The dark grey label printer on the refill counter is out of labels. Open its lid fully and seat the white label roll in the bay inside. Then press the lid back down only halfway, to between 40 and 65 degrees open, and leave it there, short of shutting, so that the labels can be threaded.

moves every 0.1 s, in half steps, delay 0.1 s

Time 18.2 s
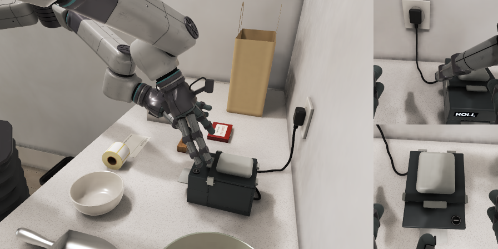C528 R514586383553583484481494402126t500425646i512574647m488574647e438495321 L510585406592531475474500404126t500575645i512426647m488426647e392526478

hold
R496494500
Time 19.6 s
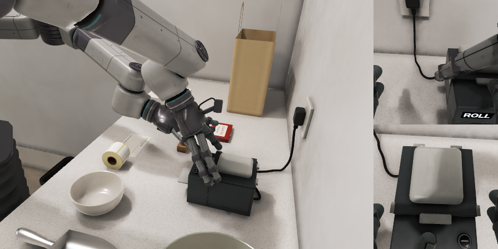C528 R519598382553583484481494402126t500425646i512574647m488574647e442499324 L515596404592531475473500404126t500575645i512426647m488426647e394539474

R502512499 L500512500
hold
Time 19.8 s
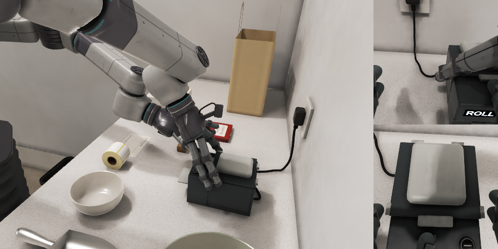C528 R520600381553583484481494402126t500425646i512574647m488574647e443501325 L516599404592531475473500404126t500575645i512426647m488426647e394542474

hold
hold
R496496500
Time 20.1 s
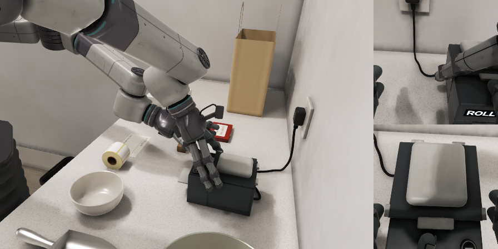C528 R520600381553583485481494402126t500425646i512574647m488574647e443501325 L516599404592531475473500404126t500575645i512426647m488426647e394543474

hold
hold
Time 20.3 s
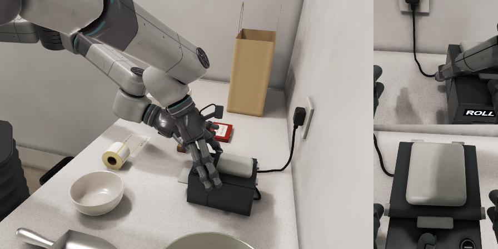C528 R520600381553583485481494402126t500425646i512574647m488574647e443501325 L516598404592531475474500404126t500575645i512426647m488426647e394543474

L496496501
L495496504
R496496501
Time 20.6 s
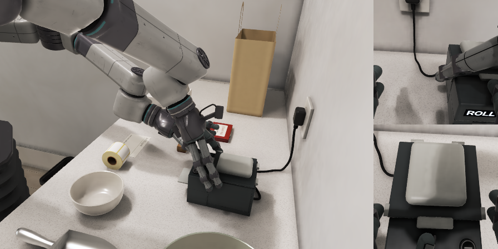C528 R520600381553583485481494402126t500425646i512574647m488574647e443501325 L516598404592531475473500404126t500575645i512426647m488426647e394543474

L496496501
hold
Rt500505500i500495500m500495500 L496500500
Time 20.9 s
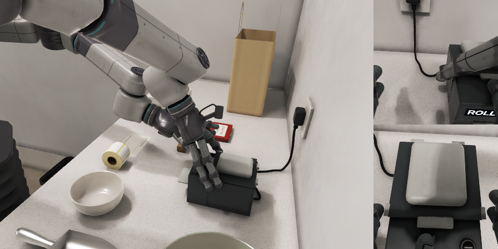C528 R520600381553583485481494402126t500425646i512574647m488574647e443501325 L516598404592531475474500404126t500575645i512426647m488426647e394543474

Rt500511500i500489500m500489500 L496508501
Rt500512500i500489500m500489500 L496512501
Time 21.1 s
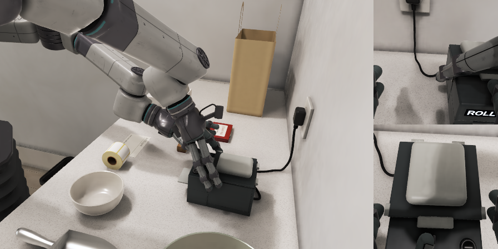C528 R520600381553583485481494402126t500426646i512573647m488573647e443501325 L516599404592531475474500404126t500575645i512426647m488426647e394543474

Rt500510499i500489499m500489499 L496512501
Rt500499500i500489499m500501499 L494516500
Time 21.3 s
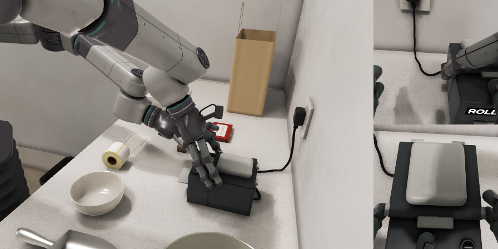C528 R520600381553583485481494402113t500434646i512564647m488564647e443501325 L516600404592531475474499404126t500575645i512426647m488426647e394544474

Rt500508503i500493502m500492502 L496518500
Rt500523504i500484503m500482503 L496522500
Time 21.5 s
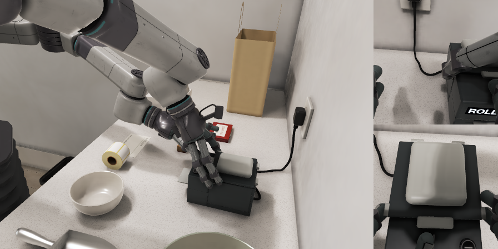C528 R520601381553583484481494402112t500434645i512562646m488564646e443501325 L516600404592530474474497404126t500576645i512426647m488426647e394545474

Rt500536503i500476503m500473503 L496522500
R498496501i500475502 L496522500t500498501
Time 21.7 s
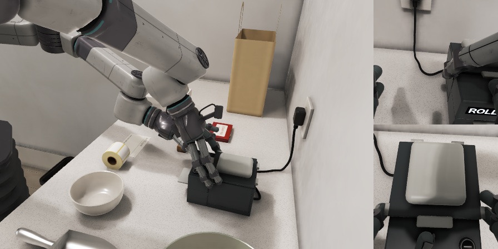C528 R519600381554583485481494402111t500434646i512562647m488563647e443501325 L516600404592530474474496404126t500576645i512426647m488426647e394546474

R498492501t500536500i500471501m500470501
R498490501 L495520498
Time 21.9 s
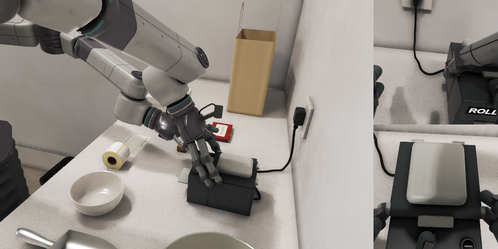C528 R520600382554583484481494402109t500436647i512561647m488563647e443501325 L516601405592530474474494404126t500577645i512426647m488426647e393547474

R498484501 L493520499514502499500
R497478499 Lt500496502
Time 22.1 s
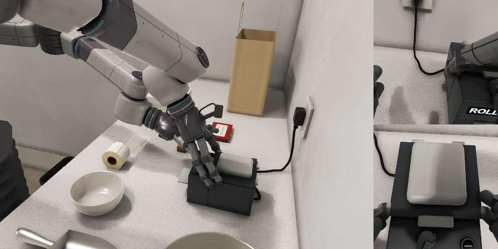C528 R520600382553583484481494402109t500436646i512561647m488563647e443501325 L516601405592530473474493404126t500577645i512426647m488426647e393547474

R498474501 L493518499
R497478499 Lt500495502
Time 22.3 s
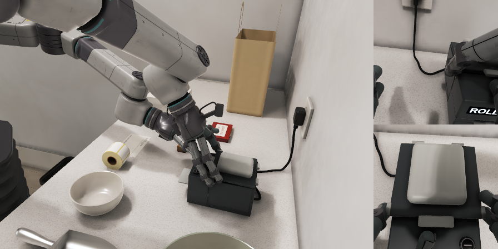C528 R520598381554583484481494402108t500437646i512561647m488563647e443500324 L516601404592530473474493404126t500577645i512426647m488426647e393547474

R498478501
R498476501i500478501m500468501 Lt500495502
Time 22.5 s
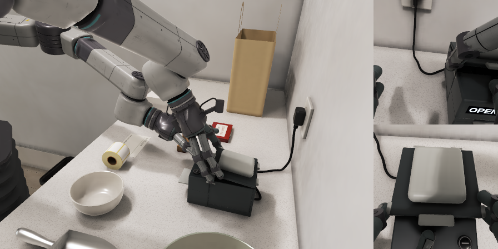C528 R520596381554583484481494402106t500437646i512557647m488563647e442500324 L516601404592530473474493404126t500577645i512426647m488426647e393547474

R499476498t500535500i500482501m500467501
R499478498 Lt500494502
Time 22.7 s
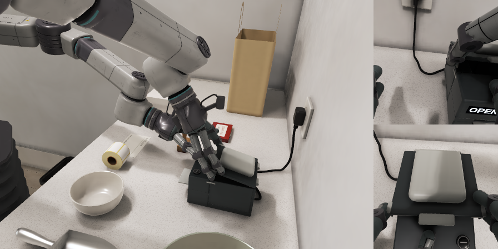C528 R520594381554583484481494402105t500437646i512554647m488563647e442499324 L516601404592530473474493404126t500577645i512426647m488426647e393547474

R497486499 L494518500
hold
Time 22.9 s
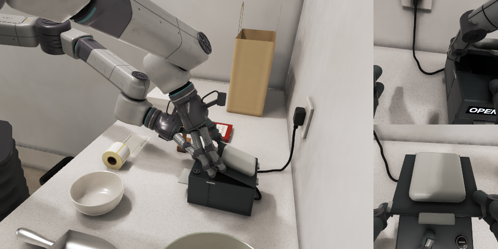C528 R520592381553583485481494402105t500437646i512554648m488564647e441499323 L516601404592530473474493404126t500577645i512426647m488426647e393547474

Lt500493502
Lt500493503
R497488499499500496500t500527501i500488501m500474502
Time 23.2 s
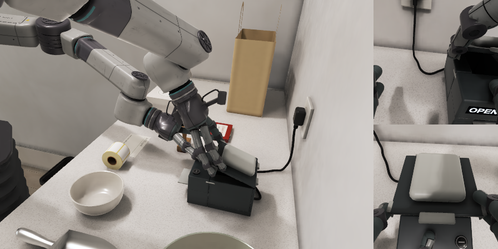C528 R520592381553583485481494402105t500437646i512554648m488564647e441499323 L516601404592530473474493404126t500577645i512426647m488426647e393547474

R499474498497500493500t500520502i500493501m500479502
R503462497497500488500t500516502i500496500m500482502e493492494 Lt500492503
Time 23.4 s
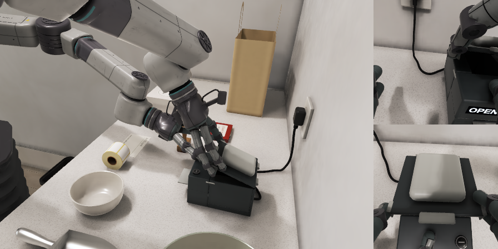C528 R521591381554583485481494402105t500437646i512554648m488564647e441499323 L516601404592530473474493404126t500577645i512426647m488426647e393547474

R509456494496500484500t500513502i500499500m500484502e495502487 L494516502
R517454493494500481500t500510501i500499500m500485502e498504490 L496514501
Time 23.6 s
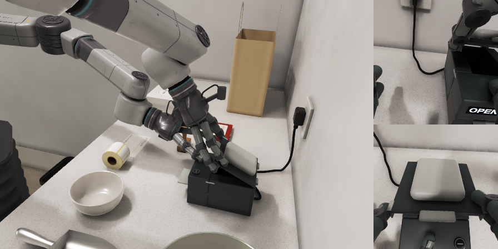C528 R521588381557581484481494402103t500437646i512550648m488565646e440497322 L516601404591530473473493404126t500577645i512426647m488426647e393547474

R523456493492500480500t500509501i500501500m500486502 L496512501t500492503
R531454492493500477500t500508501i500501500m500487502 Lt500492503
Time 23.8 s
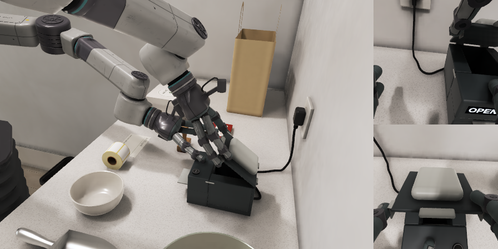C528 R523584380562577483480494402104t500437646i512551648m488564646e439498320 L516601404591530473473494404126t500576645i512426647m488426647e393547474

R535458490492500475500t500508502i500502500m500488502e500494511 L495510504t500492503
R539464491492500475500t500507502e508510503 L495508504t500492503
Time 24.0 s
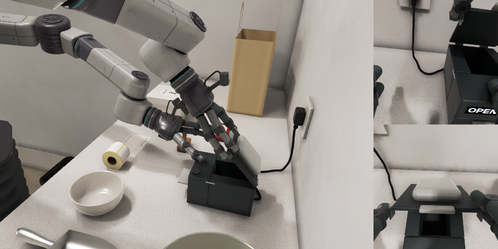C528 R527580379567571481479493402104t500436646i512551648m488564646e439496321 L516601404591530473473495404126t500575645i512426647m488426647e393546474

R547470488492500475500i500502500e512516504 L495506504
R549476487493500477500t500507501
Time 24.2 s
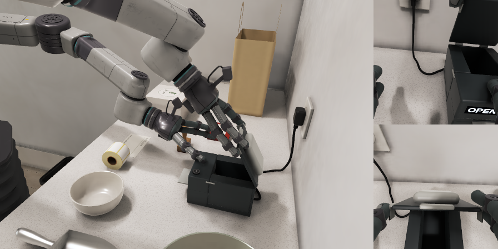C528 R531576378573565479479493403105t500436646i512552648m488564646e439497321 L516600404591530473473495404126t500575646i512426647m488426647e394546474

R549484487493498477500e513510516
R545490489494498479500t500507501m500489502e519524510
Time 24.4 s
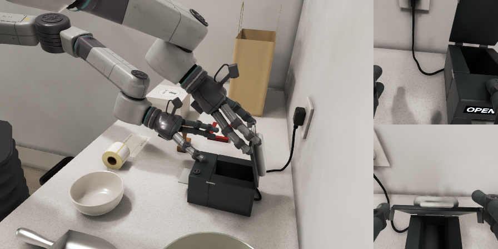C528 R537574377578558478478492403106t500435646i512553648m488564646e440498322 L516600404592530473473496404126t500573646i512426647m488426647e394545474

R539496491494500481500t500506501e519528505 Lt500495502
R531500492496500484500i500501500
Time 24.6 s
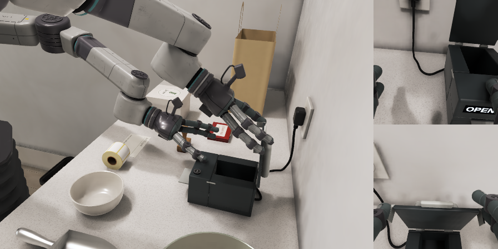C528 R542573375582552477478492403106t500436646i512553648m488564646e441500323 L516600404592530474474496404126t500573646i512426647m488426647e394546474

R526502494497500486500 Lt500496501
R517504495496498491500 Lt500497501
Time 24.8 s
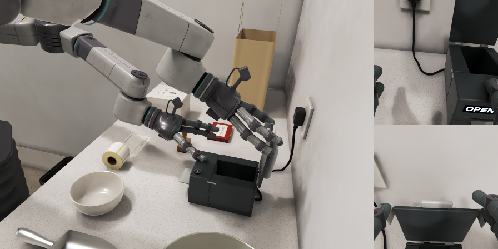C528 R546573374585547476477492403106t500436646i512553648m488564646e443502323 L516600404592530474474497404126t500573647i512426647m488426647e394545474

R512502497497498493500
R506502498 Lt500498501
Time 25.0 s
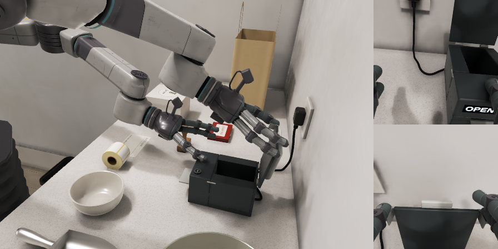C528 R548573374587543476477492403106t500436646i512554648m488564646e444502325 L516600404592530474474497404126t500573646i512426647m488426647e394545474

R502500499499500498500
hold
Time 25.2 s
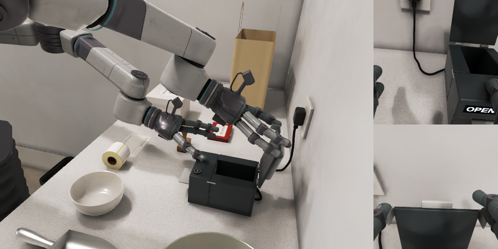C528 R549574374588542476477492403106t500436646i512554648m488564646e444503325 L516600404592530474474497404126t500574646i512426647m488426647e394545474

hold
R498500501t500504501m500491502 L495506504t500498501
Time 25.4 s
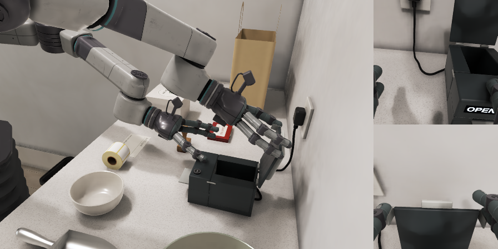C528 R549574373588542476477492403106t500436646i512554648m488565646e444503325 L516600404592530474474497404126t500574646i512426647m488426647e393545474

Rt500501501m500497501 L495504504
Rt500499500m500501500 L495498504
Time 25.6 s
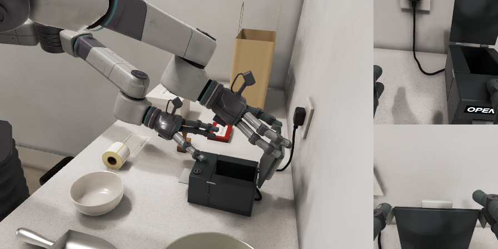C528 R549574373588542476477492403107t500435646i512554648m488565646e444503325 L516600404592530474474497404126t500575646i512426647m488426647e394545474

Rt500499500i500502500m500501500 L494490502
Rt500498500i500503500m500501500 L493472503t500498500
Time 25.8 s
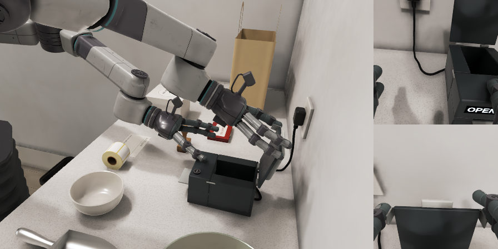C528 R549574373588542476477492403108t500435646i512554648m488566646e444503325 L516600404592531474474498404126t500574646i512426647m488426647e394545474

R492494501t500497500i500504500m500502500 L487454505
R472488505t500495500i500509500m500505500 L462448513t500501499
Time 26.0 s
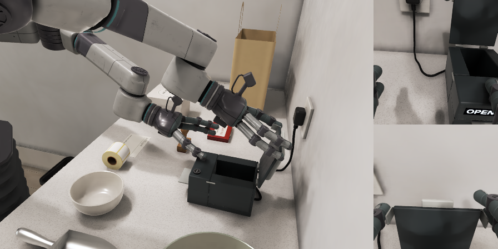C528 R550574373587542476477491403111t500433646i512556648m488567646e444503325 L516597404592531475473499404126t500572647i512426647m488426647e394543474

R449486512t500491499i500515499m500507500 L433456527t500502499
R428484520501500502500t500493500i500514499 L422462557t500502499e478464591
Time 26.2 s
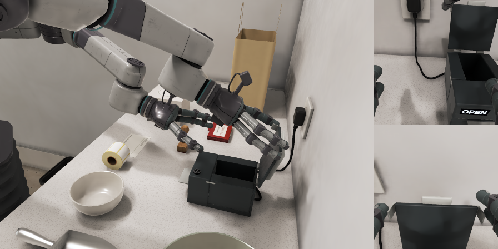C528 R546574374588542476477492403118t500430646i512561649m488570646e444502324 L511592406592531475473500404126t500573646i512426647m488426647e393539478

R415486525500500506500t500496500i500510499m500502501 L426466585t500502500e465462602
R400498531502498516500i500504499 L432468605t500501500e453464609
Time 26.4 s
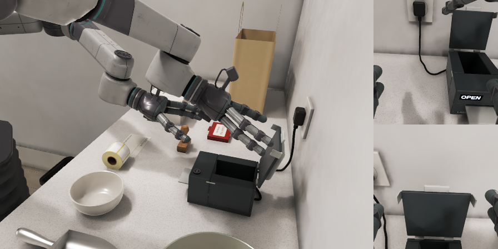C528 R539572376587543476477492403126t500424645i512571648m488574646e442500323 L504588412592531475473500404126t500574645i512426647m488426647e390535488

R392510537504498526500 L436470609e446468603
R385516541505496535500 L437468611e437466601
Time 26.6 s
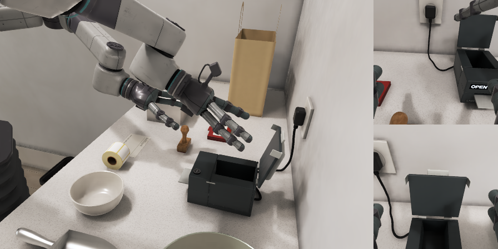C528 R528573379584548477479491403126t500424646i512573647m488574647e440498321 L497585423592531475473500404126t500575646i512426647m488426647e386531500

R385518546506496536500 L436470609e430468595
R387518545507496538500i500501500 L439470606e429474582
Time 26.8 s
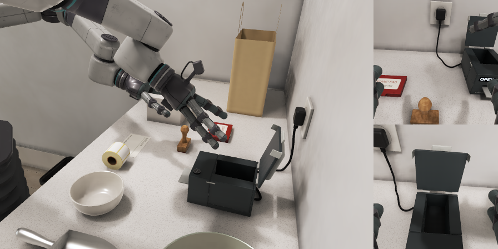C528 R517575384578559479482490402126t500424646i512573647m488574647e438497319 L490582434592531475473500404126t500575646i512426647m488426647e379528511

R385520546507496538500 L443474600e425478577
R387518545507494538500 L456478578e438492559
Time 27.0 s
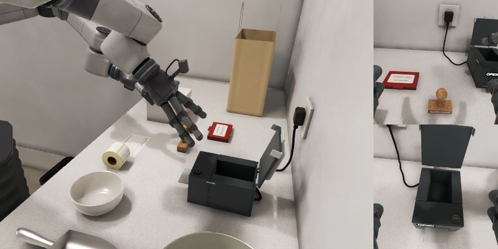C528 R505578388570569482484490402126t500424646i512574647m488574647e437497318 L484580445592531475473500404126t500575646i512426647m488426647e371525520

R387518545507494538500 L470482555e454504542
R390522542506496536500 L483492528e477510522
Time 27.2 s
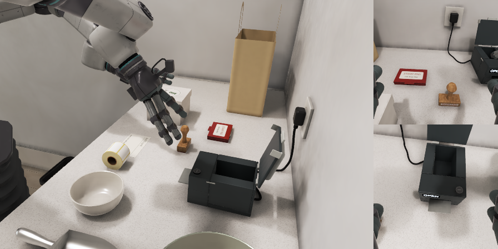C528 R493580393561578485488490401126t500424646i512574647m488574647e437497318 L480578452592531474473500404126t500575646i512426647m488426647e364523526

R395526540504496533500
R402530539505496528500
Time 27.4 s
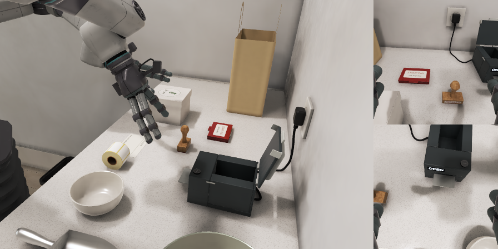C528 R482582397551585487490491401126t500424646i512574647m488574647e438497318 L479577454592531475473500404126t500575646i512426647m488426647e361524529

R409528536504498522500
R414534532503498518500
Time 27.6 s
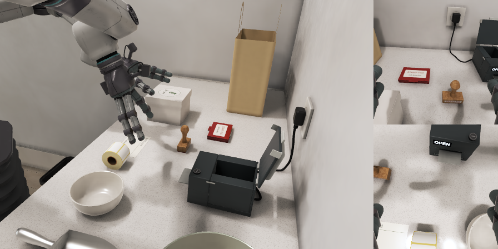C528 R472586401543590489492491401126t500424646i512574647m488574647e439497320 L479577454592531475473500404126t500575646i512426647m488426647e361524529

R422534531502498516500 L496496500
R437528525503498512500
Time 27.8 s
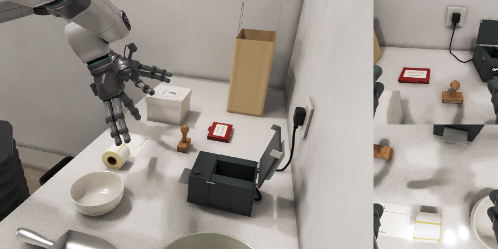C528 R463590404538592490493492401126t500424646i512574647m488574647e440497324 L479577454592531475473500404126t500575646i512426647m488426647e361524529

R452520519503500507500
R471510509501500504500e510508513
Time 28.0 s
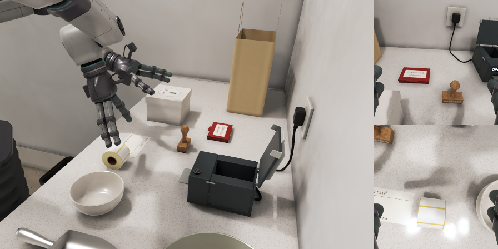C528 R457593407534593491494492400126t500424646i512574647m488574647e441496327 L479577454592531475473500404126t500575646i512426647m488426647e361524529

R488502503
hold
